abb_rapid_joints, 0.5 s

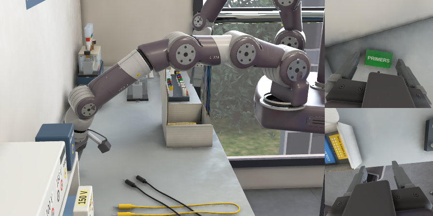R joints 1 8 25 114 21 30 -38, 392 -153 125, 7 17 -98, 34 -93 -14, 65. L joints 33 71 4 47 21 43 -53, 614 490 26, 38 -4 -93, -11 -99 0, 94. Torso joints 663. Base. Camera 42 1476 575, 27 -91 -32, -96 -28 0
T_ROB_R: MoveAbsJ [0.8,8.5,25.4,114.0,20.7,29.7,-38.4], vmax, fine, tool0;
T_ROB_R: g_MoveTo 65.0;
T_ROB_L: MoveAbsJ [33.4,70.6,4.2,46.8,20.8,42.7,-53.1], vmax, fine, tool0;
T_ROB_L: g_MoveTo 94.0;
Set_torso [662.9];
Set_base [0.0,0.0,0.0];

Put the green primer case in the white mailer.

T_ROB_R: MoveAbsJ [0.8,8.5,25.4,114.0,20.6,29.7,-38.4], vmax, fine, tool0;
T_ROB_L: MoveAbsJ [33.4,71.2,4.4,46.5,21.0,42.1,-53.3], vmax, fine, tool0;
T_ROB_L: g_MoveTo 66.0;
Set_base [0.0,-0.1,0.0];
